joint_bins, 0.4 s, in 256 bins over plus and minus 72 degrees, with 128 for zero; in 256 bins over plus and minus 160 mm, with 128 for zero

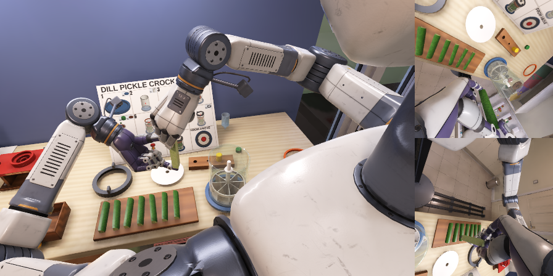R joints 92 11 -72 103 97 -75 -47, 420 122 281, 43 11 -90, -63 75 -21, 6, tips 15 33 124, 15 63 125, 6 43 70, -10 40 62, -22 40 56. L joints 50 48 -39 100 120 -100 109, 426 133 233, -53 -84 0, -1 0 100, 67, tips 16 10 124, 16 -100 125, 6 -45 63, -10 -43 56, -22 -42 51. Torso joints 749. Base. Camera 2 203 621, 72 -29 -63, -39 -92 -2

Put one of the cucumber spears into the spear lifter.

128 128 128 128 128 128 128 3 128 128 128 128 128 128 128 128 127 128 128 128 128 128 128 128 128 128 128 128 128 128 184 128 141 125 128 115 126 128 128 128 128 128 128 128 128 128 128 128 128 128
